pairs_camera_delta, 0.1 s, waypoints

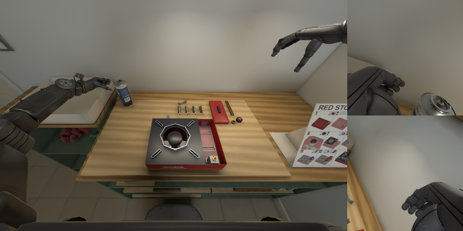R 359 -184 378, -16 44 88, -50 -80 31, 71, tips 6 -12 102, 17 71 105, 3 73 105, -11 77 102, -23 76 91. L -372 -178 670, 79 8 61, 40 68 -61, 81, tips 13 10 103, 18 -89 104, 3 -89 105, -10 -90 102, -24 -88 86. Base. Head 0 48. Camera 565, 0 -67 -74

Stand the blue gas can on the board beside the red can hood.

R: position x=+0 y=+0 z=+0 rotation rx=-0.3 ry=-0.1 rz=-0.3 grip=-1 thumb thumb_x=+0 thumb_y=+0 thumb_z=+0 index index_x=+0 index_y=+0 index_z=+0 middle middle_x=+0 middle_y=+0 middle_z=+0 ring ring_x=+1 ring_y=+0 ring_z=+0 little little_x=+0 little_y=+0 little_z=+0 | L: position x=+1 y=+0 z=+0 rotation rx=+0.2 ry=+0.0 rz=+0.1 thumb thumb_x=+0 thumb_y=+0 thumb_z=+0 index index_x=+0 index_y=+0 index_z=+0 middle middle_x=+0 middle_y=+0 middle_z=+0 ring ring_x=+0 ring_y=+0 ring_z=+0 little little_x=+0 little_y=+0 little_z=+0 | base forward=+0 left=+0 turn_left=+0.0 | head pan=-0.7 tilt=+0.0
